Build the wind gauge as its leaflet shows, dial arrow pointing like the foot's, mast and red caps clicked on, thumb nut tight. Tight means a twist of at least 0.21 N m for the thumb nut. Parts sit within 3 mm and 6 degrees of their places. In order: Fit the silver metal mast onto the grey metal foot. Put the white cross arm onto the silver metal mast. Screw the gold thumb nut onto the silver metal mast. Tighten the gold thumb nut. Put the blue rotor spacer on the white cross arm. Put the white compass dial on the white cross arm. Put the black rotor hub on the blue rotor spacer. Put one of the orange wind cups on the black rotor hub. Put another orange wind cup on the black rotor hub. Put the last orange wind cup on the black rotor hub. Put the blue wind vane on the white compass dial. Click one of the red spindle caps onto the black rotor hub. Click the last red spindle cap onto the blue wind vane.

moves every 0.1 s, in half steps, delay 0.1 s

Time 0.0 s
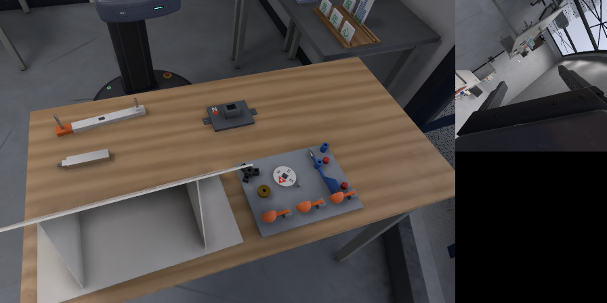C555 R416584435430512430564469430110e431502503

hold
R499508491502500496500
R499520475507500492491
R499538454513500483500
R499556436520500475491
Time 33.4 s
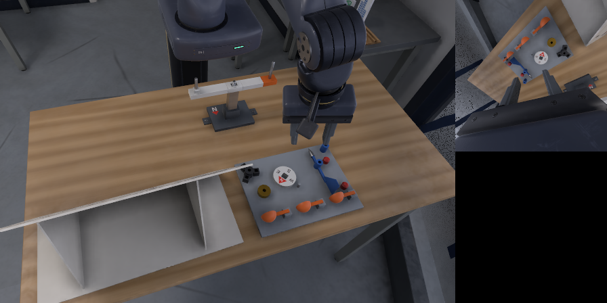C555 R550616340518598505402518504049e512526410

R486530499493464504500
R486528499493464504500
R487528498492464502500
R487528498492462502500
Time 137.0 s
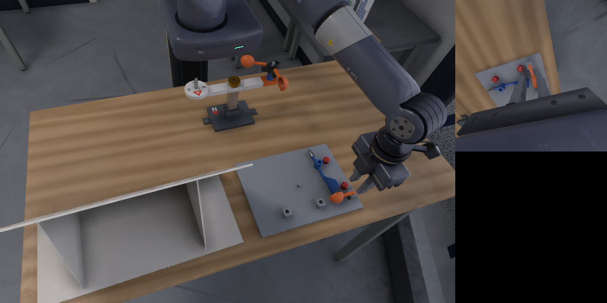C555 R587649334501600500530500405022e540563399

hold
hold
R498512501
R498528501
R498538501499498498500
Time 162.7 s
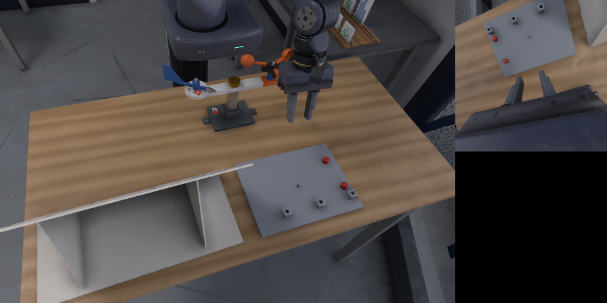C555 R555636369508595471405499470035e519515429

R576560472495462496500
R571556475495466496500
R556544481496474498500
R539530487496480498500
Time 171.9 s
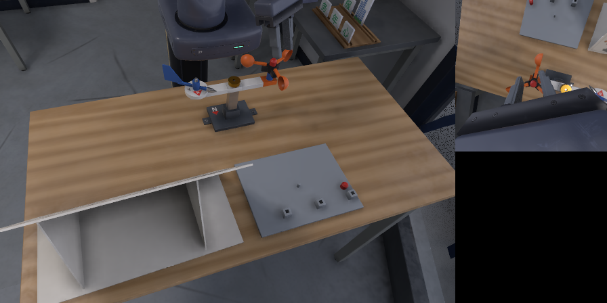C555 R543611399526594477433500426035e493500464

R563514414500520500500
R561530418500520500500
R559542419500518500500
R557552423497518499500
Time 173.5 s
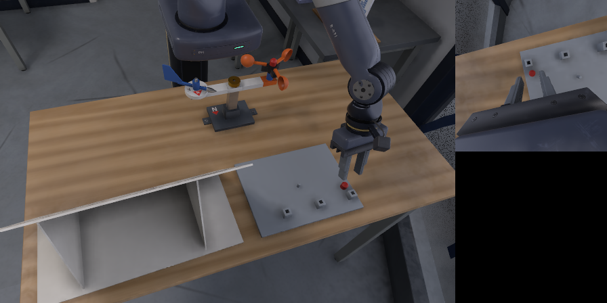C555 R586652343513594468407500463035e538541410

hold
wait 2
R497496502
hold
R497496502
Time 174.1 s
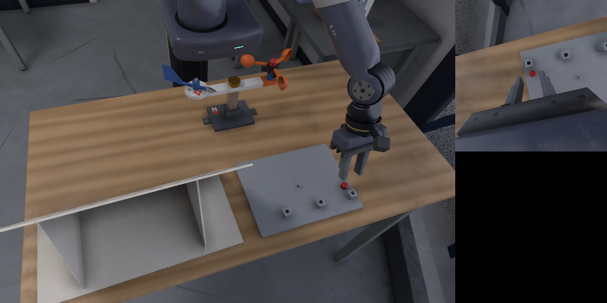C555 R586652343513594467407500462035e538541410

hold
hold
R499512498500502500500
R500528496
R500540496
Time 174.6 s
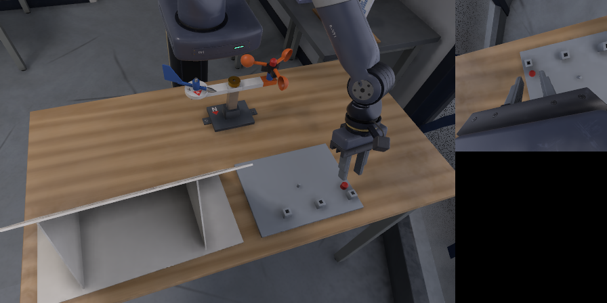C555 R586653343513594467407500463035e538542410

R500540496499500498490
R501534495
R500524496
R499514498
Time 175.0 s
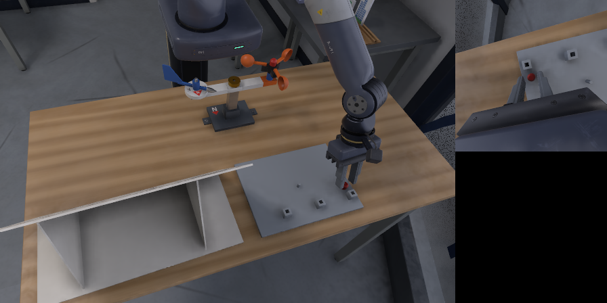C555 R587661342513594467407500463025e540548407

hold
hold
R497496502500500500475
hold
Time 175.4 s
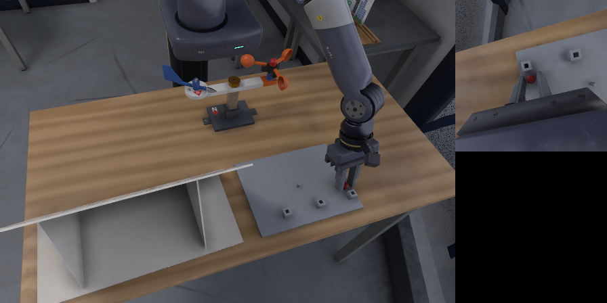C555 R587663341513593467407500463025e541549406

R498498501
hold
hold
hold
R497482502
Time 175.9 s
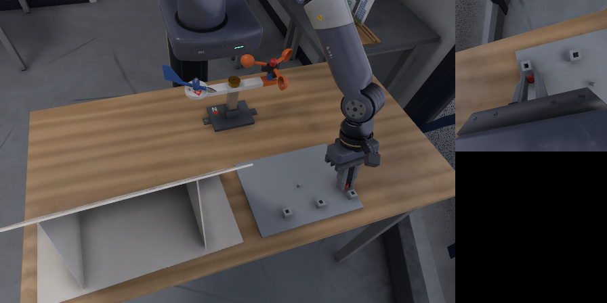C555 R587663341513594467407500463016e541549406

R493462504
R482438508
R470424515500502500500
R450420525
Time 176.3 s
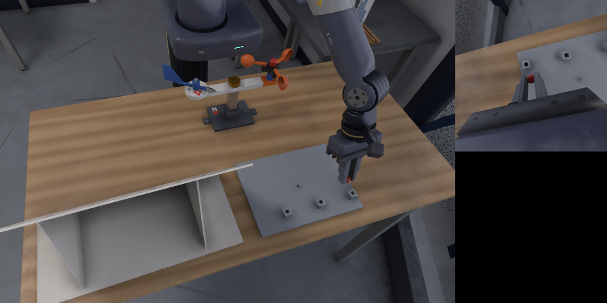C555 R584654342513593467407500463016e538544409

R434424534500502500500
R424432540500504500500
R420436542
R416438542501502502500
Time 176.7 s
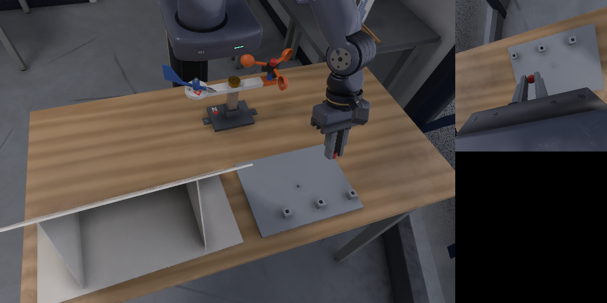C555 R570638350513593466406500465016e528527417

R414440543501502502500
R412444544501504502500
R411448545
R407452547500504500500
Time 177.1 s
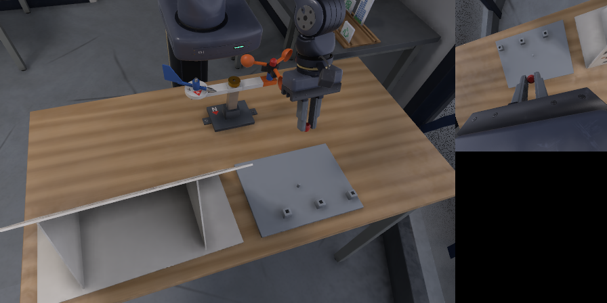C555 R552626359512593466406500467016e515514428

R405458548
R404466549501504502500
R404472549
R400480551502504499500
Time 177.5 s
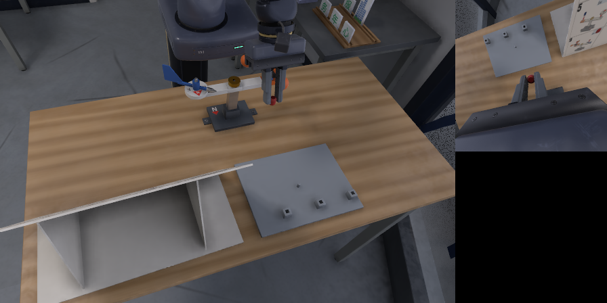C555 R532618369511593466405500469016e502505442

R399486550
R399492550501504502500
R399498550
R399502550501504502500
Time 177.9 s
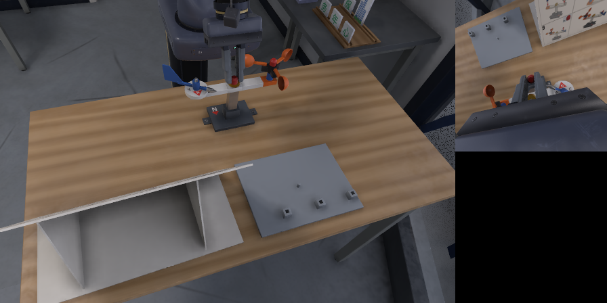C555 R511615380511593466404501471016e493501456

R406506546
R428518535
R451528524499502503500
R474528511
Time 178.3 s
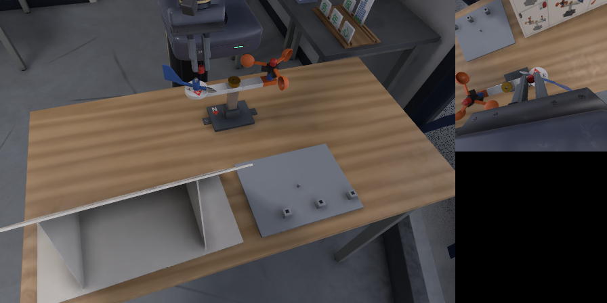C555 R494618389510593466404501473016e490500465

R490518503
hold
R500502500
hold
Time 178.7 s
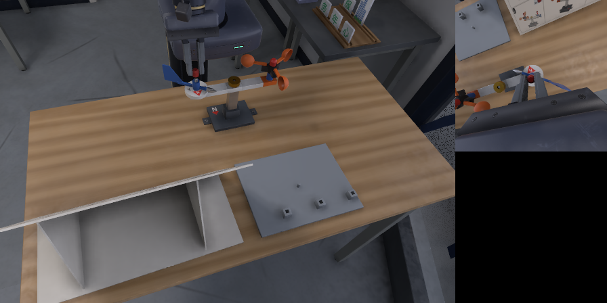C555 R492621390509593465404500474016e489501462

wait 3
R502500499
R501502497
hold
R500500500
hold
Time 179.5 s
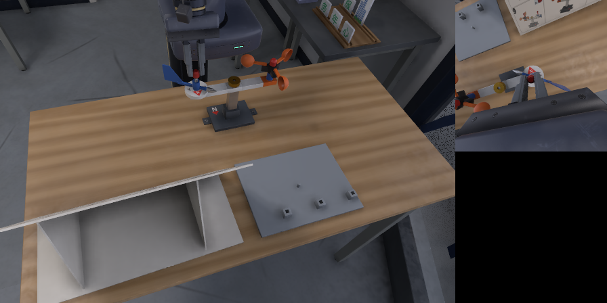C555 R492622389509593465404500473016e489501461

hold
R498502501501500497500
R498504501
R499506503
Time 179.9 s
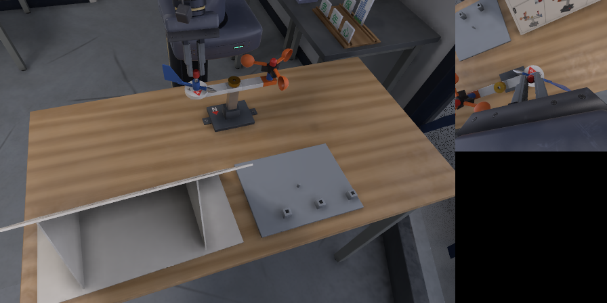C555 R492622389510593466404501474016e489501461

R499508503
R500510500
R499510498
R500510500
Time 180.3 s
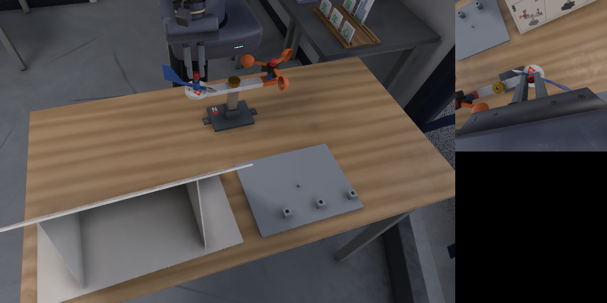C555 R492624390510593466404501474016e489501459

R498510501
R500510500
R500510500
hold
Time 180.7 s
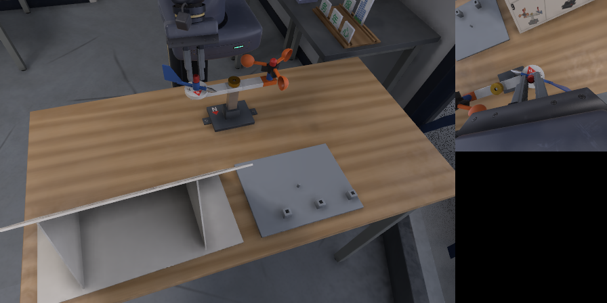C555 R492625390510593465404501474016e489501457

R500508500
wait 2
R500502500
R500496500500500500500
hold
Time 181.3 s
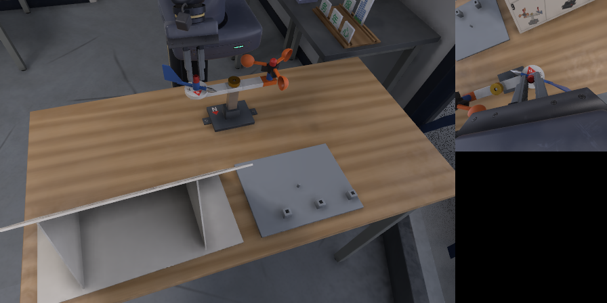C555 R492626390510593465404501474016e489501456

R500496500
R500496500499500498500
hold
hold
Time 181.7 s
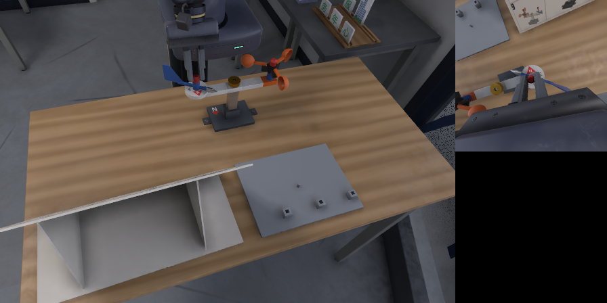C555 R492626390510593465404501474016e489501456

R500500500500500500500
hold
hold
hold
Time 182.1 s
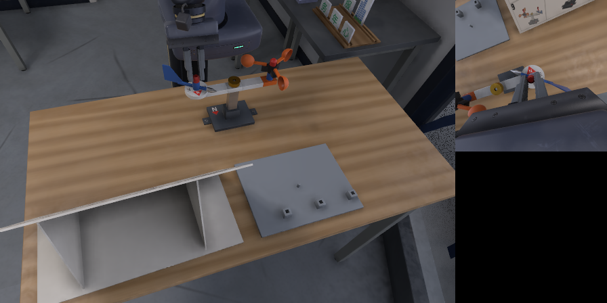C555 R492626389510593465404501474016e489501456

R500500500500500500510
hold
hold
hold
hold
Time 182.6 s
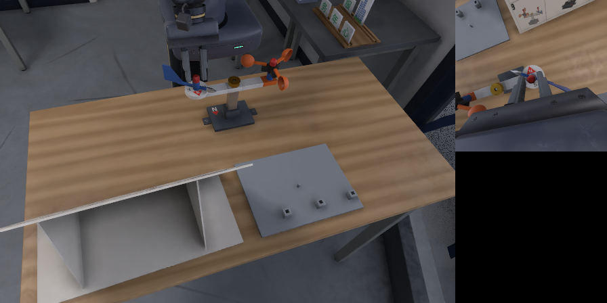C555 R492626389510593465404501474026e489501456

hold
R499486503499500498509
R499468505
R496450509
R496438509
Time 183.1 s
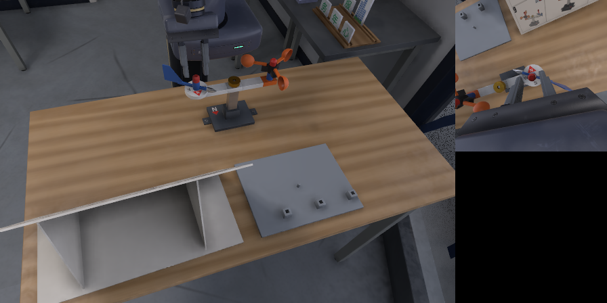C555 R492621390511593465404501473035e489501461

R497428506
R499424505
R499426503
R498432501
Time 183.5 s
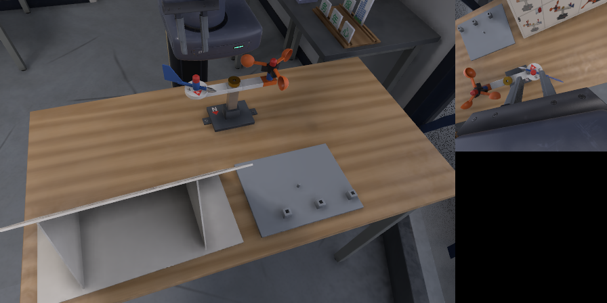C555 R491606392511593465404501474035e491501477

R500448500
R500466500
R500484500
hold
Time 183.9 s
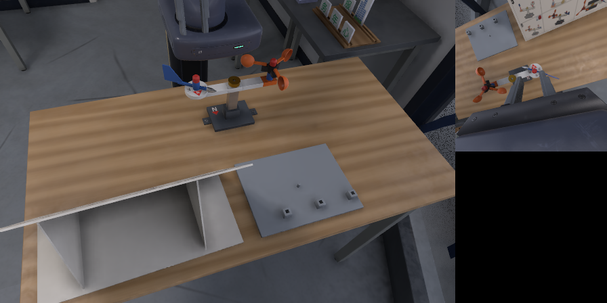C555 R491596392511593465404501473035e491502486

R499500498
hold
hold
hold
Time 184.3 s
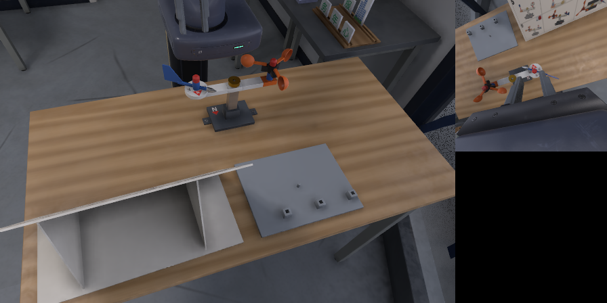C555 R491596392511593465404501474035e491502486

hold
hold
hold
hold
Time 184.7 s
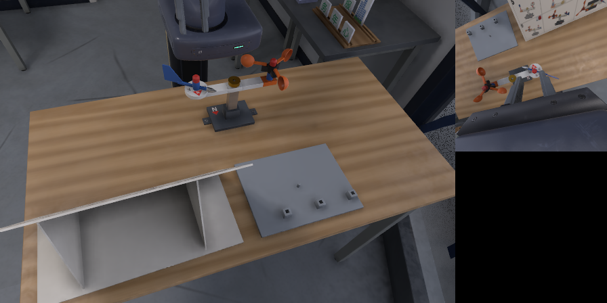C555 R491596392511593465404501473035e491502486

hold
hold
hold
hold
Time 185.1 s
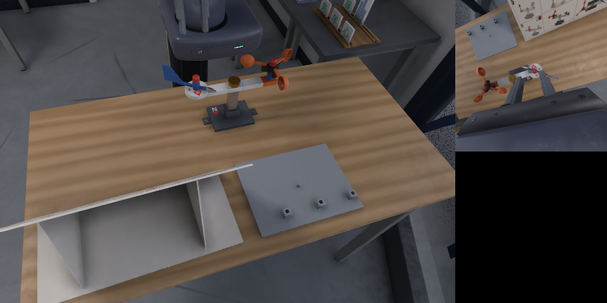C555 R491596392511593465404501473035e491502486

done
